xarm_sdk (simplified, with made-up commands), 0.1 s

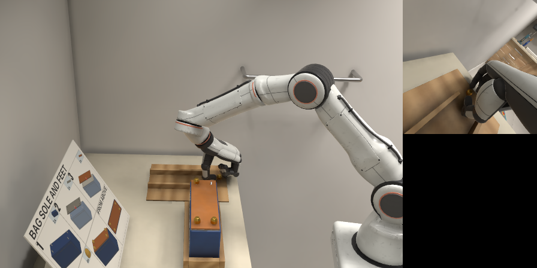R 549 -320 -3, 0 -2 -100, -82 -57 1, 13, tips 24 42 154, 25 91 156, 9 62 105, -14 57 94, -31 55 85. Base. Camera 431 1058 862, 12 -89 -45, -99 -16 4
arm.set_servo_cartesian([549.2, -319.8, -2.9, 179.6, -0.8, -55.4])
arm.set_gripper_position(84)
arm.move_thumb(24.1, 41.8, 154.5)
arm.move_index(24.8, 91.1, 155.6)
arm.move_middle(8.8, 62.0, 105.1)
arm.move_ring(-13.9, 56.8, 93.8)
arm.move_little(-30.6, 55.2, 84.6)
base.move(0.0, 0.0, 0.0)

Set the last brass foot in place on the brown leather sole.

arm.set_servo_cartesian([549.0, -319.6, -5.5, 179.7, -0.7, -55.3])
arm.set_gripper_position(46)
arm.move_thumb(24.1, 46.8, 154.5)
arm.move_index(24.8, 87.1, 156.6)
arm.move_middle(8.8, 62.3, 105.3)
arm.move_ring(-13.9, 56.4, 93.1)
arm.move_little(-30.1, 56.0, 84.0)
base.move(-0.1, 0.0, 0.0)
